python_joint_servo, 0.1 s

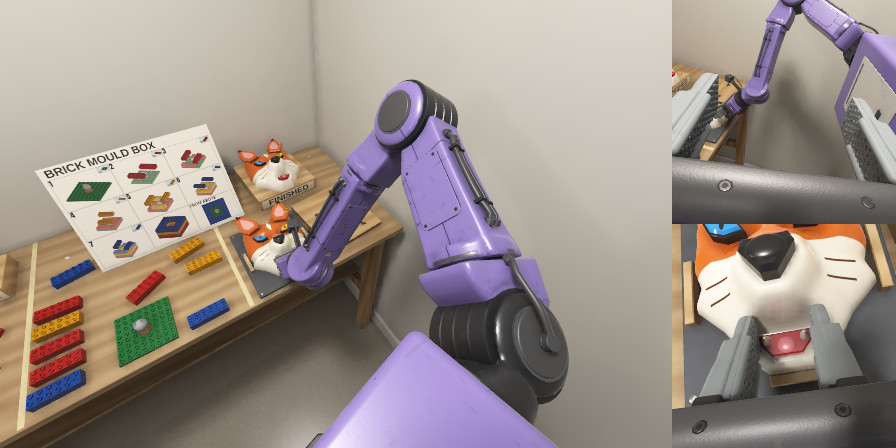R joints 119 34 17 120 2 61 123, 521 -283 63, 71 -16 -69, -22 -97 0, 39. L joints 146 106 64 121 142 90 -84, 327 260 508, 0 -100 -7, -100 0 -1, 94. Torso joints 806. Base. Head -45 48. Camera 102 -54 701, 48 -47 -74, -70 -71 0
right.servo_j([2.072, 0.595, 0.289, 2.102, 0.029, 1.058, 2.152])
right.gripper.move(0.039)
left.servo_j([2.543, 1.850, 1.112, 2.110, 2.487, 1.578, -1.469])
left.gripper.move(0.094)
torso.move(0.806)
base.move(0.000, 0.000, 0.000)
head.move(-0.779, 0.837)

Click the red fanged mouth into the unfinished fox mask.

right.servo_j([2.089, 0.600, 0.288, 2.104, 0.076, 1.021, 2.133])
right.gripper.move(0.029)
left.servo_j([2.544, 1.842, 1.110, 2.105, 2.491, 1.576, -1.468])
torso.move(0.805)
base.move(0.000, 0.000, 0.001)
